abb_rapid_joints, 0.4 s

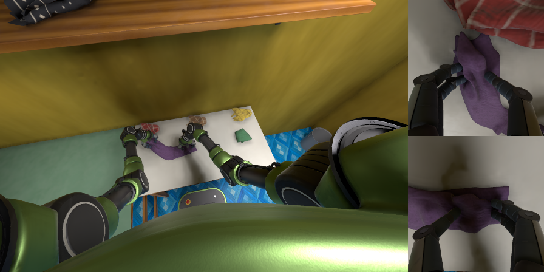R joints -24 14 64 41 -72 93, 491 35 19, 0 1 -100, 17 -98 0, 54, tips 0 -37 145, 12 34 146, -12 34 146. L joints 16 17 60 41 -72 92, 571 288 19, 0 0 -100, 48 -88 0, 36, tips 0 24 145, 12 -32 146, -12 -24 146. Torso joints 740. Base. Head -11 63. Camera 96 -10 945, 44 -9 -89, -19 -98 0
T_ROB_R: MoveAbsJ [-23.7,14.5,64.1,41.2,-72.1,92.7], vmax, fine, tool0;
T_ROB_R: g_MoveTo 53.8;
T_ROB_R: Set_thumb [0.0,-36.5,145.3];
T_ROB_R: Set_index [11.5,34.5,146.2];
T_ROB_R: Set_middle [-11.5,34.3,146.2];
T_ROB_L: MoveAbsJ [15.6,17.2,60.3,41.0,-71.9,91.6], vmax, fine, tool0;
T_ROB_L: g_MoveTo 35.7;
T_ROB_L: Set_thumb [0.0,24.5,144.6];
T_ROB_L: Set_index [11.5,-32.2,146.2];
T_ROB_L: Set_middle [-11.5,-24.4,145.9];
Set_torso [739.8];
Set_base [0.0,0.0,0.0];
Set_head [-11.0,62.9];

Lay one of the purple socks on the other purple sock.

T_ROB_R: MoveAbsJ [-22.8,14.3,64.3,41.2,-72.7,92.0], vmax, fine, tool0;
T_ROB_R: g_MoveTo 54.2;
T_ROB_R: Set_thumb [0.0,-35.6,145.3];
T_ROB_R: Set_index [11.5,35.7,146.2];
T_ROB_R: Set_middle [-11.5,35.3,146.5];
T_ROB_L: MoveAbsJ [15.6,17.2,60.2,41.0,-71.9,91.6], vmax, fine, tool0;
T_ROB_L: g_MoveTo 38.0;
T_ROB_L: Set_thumb [0.0,25.9,145.4];
T_ROB_L: Set_index [11.5,-33.2,146.2];
T_ROB_L: Set_middle [-11.5,-23.7,145.9];
Set_base [0.0,-0.1,0.0];
Set_head [-11.1,62.9];
